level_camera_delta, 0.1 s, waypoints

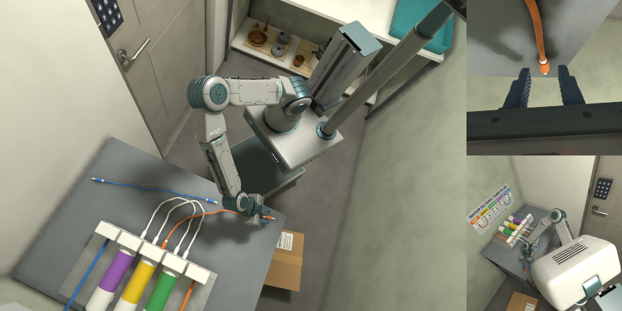R 226 975 129, 64 76 -12, 17 1 99, 34. Base. Camera 1004, 9 93 36, 100 -10 0

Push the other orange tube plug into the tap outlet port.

R507513499500500500500 B500500500
